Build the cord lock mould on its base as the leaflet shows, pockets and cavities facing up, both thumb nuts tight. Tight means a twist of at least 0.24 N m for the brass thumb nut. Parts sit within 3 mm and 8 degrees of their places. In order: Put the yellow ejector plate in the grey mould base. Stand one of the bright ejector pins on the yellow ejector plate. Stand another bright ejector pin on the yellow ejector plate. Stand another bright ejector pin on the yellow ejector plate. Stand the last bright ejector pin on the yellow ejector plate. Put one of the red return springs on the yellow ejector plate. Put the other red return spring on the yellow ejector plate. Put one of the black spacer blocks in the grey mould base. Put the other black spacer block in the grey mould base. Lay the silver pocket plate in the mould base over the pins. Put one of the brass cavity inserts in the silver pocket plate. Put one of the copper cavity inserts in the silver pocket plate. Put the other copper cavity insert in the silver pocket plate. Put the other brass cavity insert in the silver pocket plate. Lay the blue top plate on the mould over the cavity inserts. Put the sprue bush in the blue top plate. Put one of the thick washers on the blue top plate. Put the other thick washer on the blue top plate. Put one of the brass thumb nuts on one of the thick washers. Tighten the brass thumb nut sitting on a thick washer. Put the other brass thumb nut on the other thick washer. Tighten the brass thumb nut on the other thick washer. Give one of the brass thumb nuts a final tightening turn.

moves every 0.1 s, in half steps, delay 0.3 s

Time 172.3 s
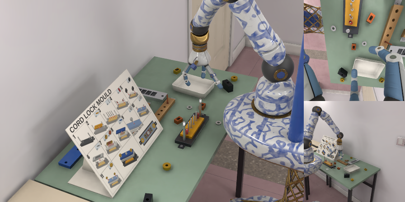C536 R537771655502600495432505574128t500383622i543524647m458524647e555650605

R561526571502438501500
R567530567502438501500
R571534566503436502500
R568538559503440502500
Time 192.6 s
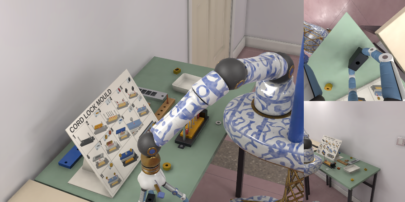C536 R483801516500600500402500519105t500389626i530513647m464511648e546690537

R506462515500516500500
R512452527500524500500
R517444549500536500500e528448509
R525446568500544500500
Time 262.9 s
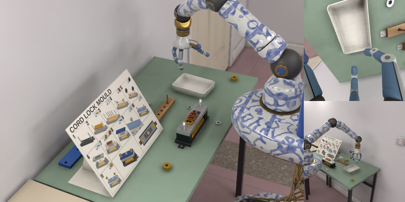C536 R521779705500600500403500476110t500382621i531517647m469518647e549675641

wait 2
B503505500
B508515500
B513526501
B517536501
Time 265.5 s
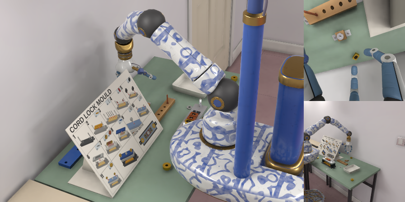C536 R459779660500600500403500475110t500382621i531517647m469518647e488675596

R480524528
R473552540
R471566543
R473564540
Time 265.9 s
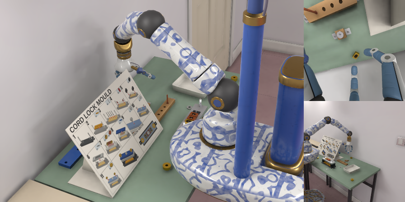C536 R457780663500600500403500475110t500382621i531517647m469518647e487678598

R479548529
R487532520
R494514508
hold
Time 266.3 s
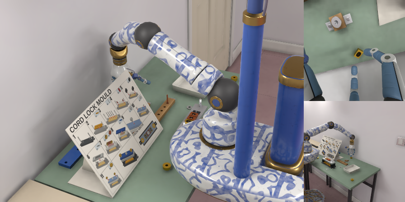C536 R451793671500600499403500475110t500382621i531517647m469518647e484693607

R500500500
hold
hold
hold
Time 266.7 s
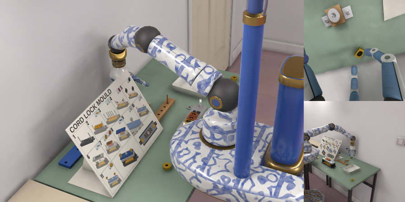C536 R450795672500600500403500475110t500382621i531517647m469518647e484696608

hold
R498506496500502500500
R498512493
R499520492
R498528493500502500500
R498528496
R500524497
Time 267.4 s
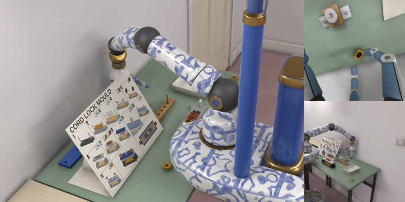C536 R450798671500600500403500476110t500382621i531517647m469518647e483696607

R500516500
R502510501
hold
R500500500
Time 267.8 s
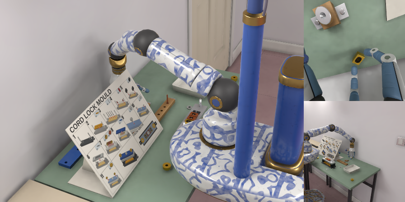C536 R450803670500600500403500477110t500382621i531517647m469518647e483699608

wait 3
Ri495497502m505497502
hold
Ri495497502m505497502
Ri495497501m506497501
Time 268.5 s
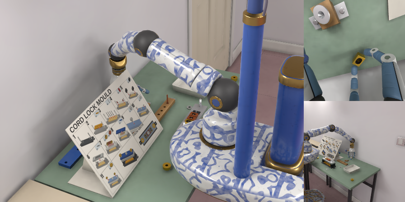C536 R450803671500600500403500477110t500382621i531517647m469518647e483700608

Ri494497500m507496500
Ri493496500m507496500
Ri492496499m508496499
Ri492496499m508496499
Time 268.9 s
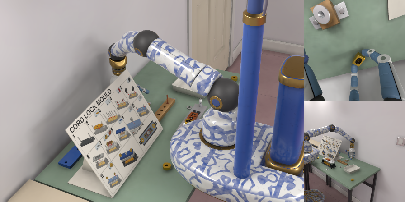C536 R450803671500600500403500477102t500382621i526514649m474515649e483700608

Ri490497498m509496498
Rm509497498
Rm509498498
Rm509499498
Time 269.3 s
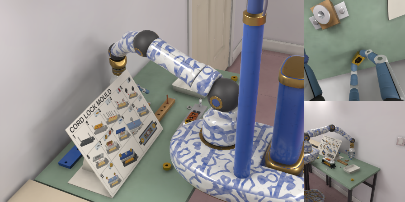C536 R450803671500600500403500477095t500382621i522511650m478511650e483700608

R500498500
R501490498500498500500
R505480497500496500500
R519462489500490500500
R538450481500486500500e510438477
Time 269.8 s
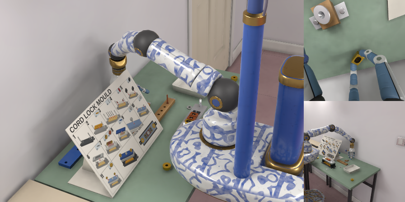C536 R450803671500600500403500477095t500382621i522510650m478510650e483700608

R565448467500480500500
R585456455500474500500
R600462449500470497500
R606470447500470497500
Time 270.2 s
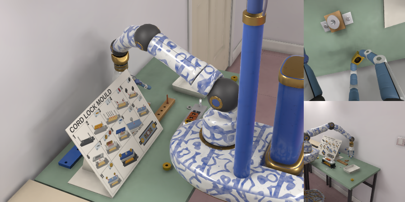C536 R454796668500600500404500470095t500382621i521510650m478510651e484691605

R606476444498470499500
R610478445498470499500
R610480442498470499500e560440479
R609482443500468497500
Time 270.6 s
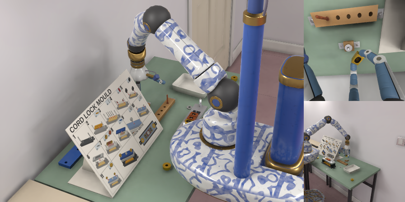C536 R474788658499600501412500452095t500382621i521510650m478510651e494671600

R609482443500468497500
R608484445497468498500
R606486447497468498500
R601486450500468497500
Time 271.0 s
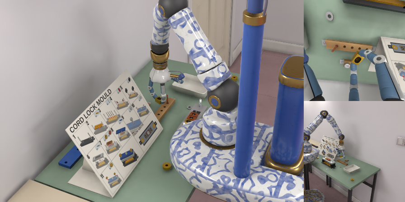C536 R500784644499600501428500431095t500382621i521510650m478510651e512655594

R586486456500474497500
R569490465498480499500
R546494478498486499500
R530496485498492499500
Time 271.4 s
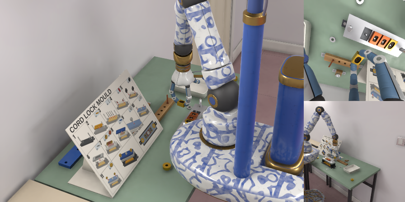C536 R519781633499600501444500417095t500382621i521510650m478510651e524648591

hold
R504498498
hold
hold
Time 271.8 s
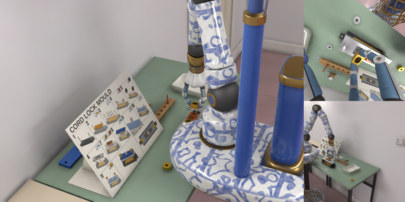C536 R530779627500600500454500411095t500382621i521510650m478510651e532645588

hold
R500508503499496502500
R500514503499494502500
R502518504499494502500
R502516501499496502500
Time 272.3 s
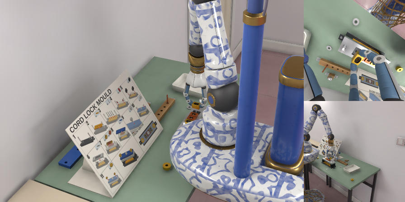C536 R530779627500600500454500411095t500382621i521510650m478510651e531646588

R500512500500498503500
R500510500e513504513
R500508500e514504511
R500508500e508504509
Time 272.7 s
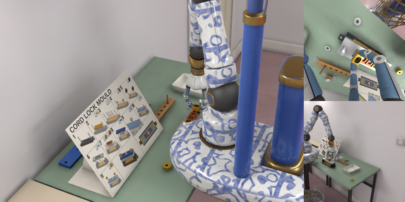C536 R531783628498600499458498409095t500382621i521510650m478510651e532647593

R500506500e507506508
R500506500e505504507
Re503502505
hold
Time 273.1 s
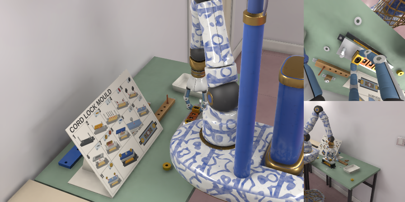C536 R530785628498600499458498409095t500382621i521510650m478510651e534648595

hold
hold
R500502500
R500506500
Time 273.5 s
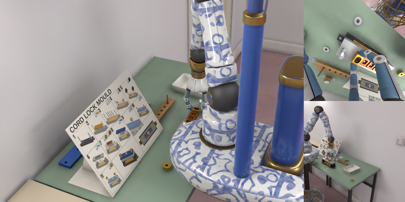C536 R530786628498600499458498409095t500382621i521510650m478510651e534649595

R500506500e507504508
R500504500e509504507
R500502500e506502505
Re502502501
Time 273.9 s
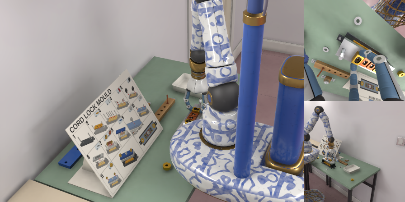C536 R530787628498600499458498409095t500382621i521510650m478510651e535649597

hold
hold
R500502500
R500504500
hold
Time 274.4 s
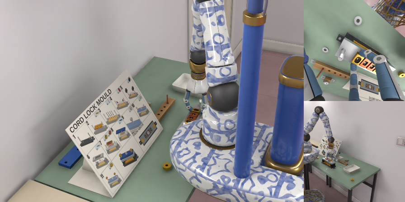C536 R530787628498600499458498409095t500382621i521510650m478510651e535649597

hold
Ri507504500m493504500
Ri506503500
Ri505503499
R500502500i507504500m492504500
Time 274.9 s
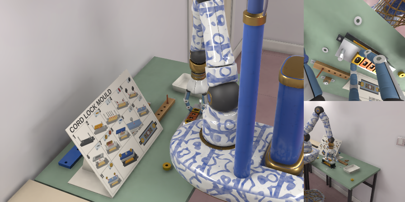C536 R530787628498600499458498409096t500382621i522510650m477511651e535649597

Ri509505501m490505501
Ri511507502m490506502
Ri510506502m494504502
Ri508504502m503499501
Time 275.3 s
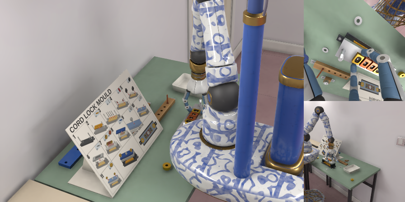C536 R530787628498600499458498409106t500382621i528514649m469515650e535650597

R500502500i500501499m505498498
Rm501501498
Rm498503498
Ri498500498m499502498
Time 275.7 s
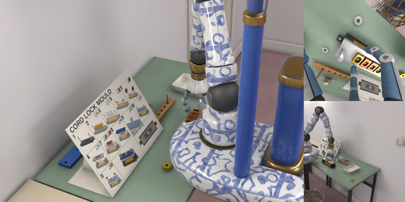C536 R530788628498600499458498409116t500382621i537519651m465517652e535650598

R500498500t500512511i513509497m487509496
R500490500t500542525
R498478499t500557523
R488462493500494500500t500547513
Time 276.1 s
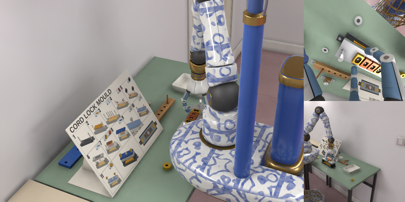C536 R530788628498600499458498409114t500382621i533519649m466519649e535650598

R473448489498486499500t500525503
R451436481498480499500t500511500m499501500
R432430474500476500500
R421426468500474500500
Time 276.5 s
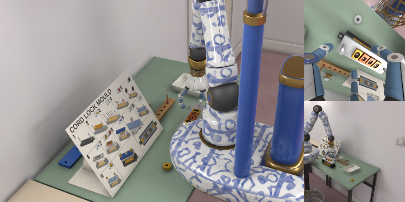C536 R529782627498600499461498408096t500439647i547527647m454527646e536647593

R415424466500472500500
R412424466500472500500
R412426466499472502500
R411426465497472500500
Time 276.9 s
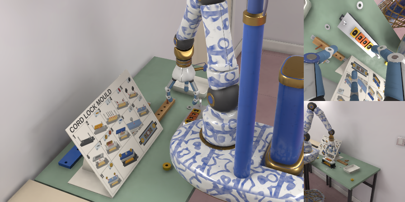C536 R514767622499600499478499402092t500446647i547527647m453527646e536641577

R411426465497472500500
R413428464499472502500
R413428464499470502500
R415430466500470500500
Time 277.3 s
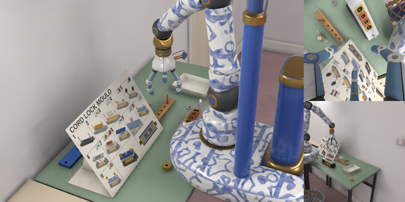C536 R495751614500600499498499400092t500446647i547527647m453527646e538639566

R420434469500472500500
R433446475499476502500
R447458480499480502500
R463472486500488500500
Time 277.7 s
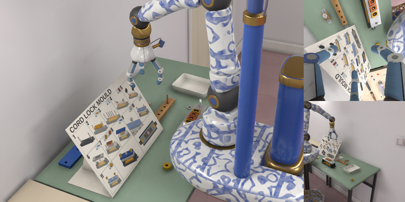C536 R475733606500600500522500403092t500446647i547527647m453527646e536639563

R477482490500494500500
R490492497
hold
R500500500
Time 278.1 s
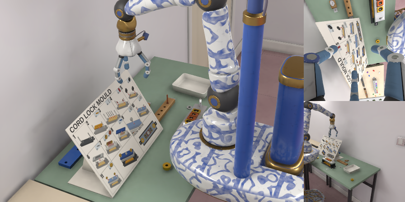C536 R467727603500600500532500405092t500446647i547527647m453527646e534639564

hold
B500499500
B498493499
B495482499
B493472498
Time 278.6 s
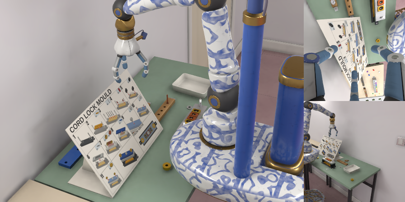C536 R466726603500600500532500405092t500446647i547527647m453527646e534639564

B492469498
B493472497
B495483498
hold
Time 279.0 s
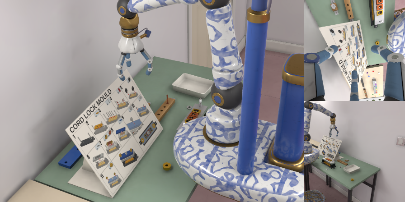C536 R471726608500600500532500405092t500446647i547527647m453527646e538639569

hold
hold
hold
hold
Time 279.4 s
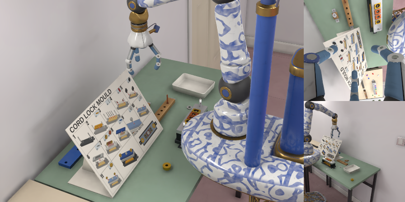C536 R477726615500600500531500405092t500446647i547527647m453527646e544639576

hold
R494494501500496500500
R485488503500492500500
R464488507500486500500
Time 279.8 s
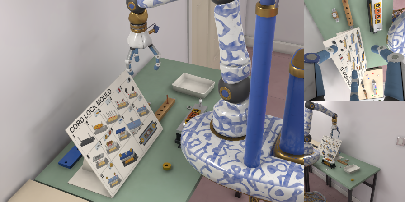C536 R477726615500600500531500405092t500446647i547527647m453527646e544639576

R440492509500482500500
R414496509500476500500
R398502504500472500500
R389506492500468500500
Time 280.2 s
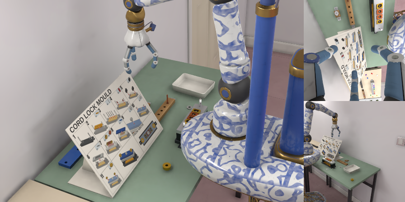C536 R473724616500600500537500407092t500446647i547527647m453527646e541640578

R385510481500468503500
R389516469500468503500
R395524456500466503500
R402538446500466503500
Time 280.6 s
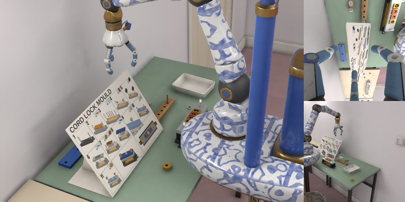C536 R452724616501600500555499416092t500446647i547527647m453527646e526646587

R413550439500470503500
R427568438502474501500
R438586439502478501500
R454602451500482503500
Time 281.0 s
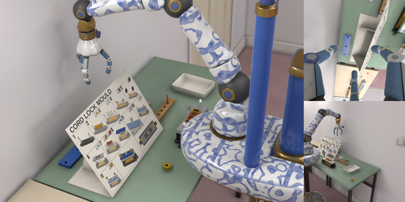C536 R427731606501600500576499435092t500446647i547527647m453527646e504660591

R468614463499486502500
R479620471499488502500
R486622479500492503500
R491622485500494503500
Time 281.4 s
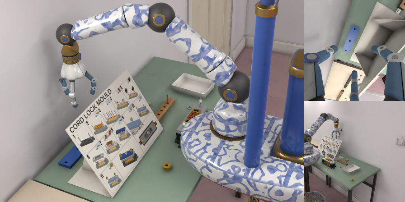C536 R415750595501600500585499447092t500446647i547527647m453527646e493671590

R493616492
R497600495500496500500
R500582497
R500554500500498503500
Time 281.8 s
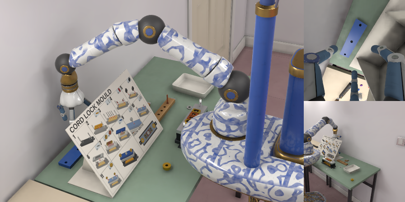C536 R412776591501600500588499452092t500446647i547527647m453527646e485682590

R500532500
R502512501
hold
R500500500
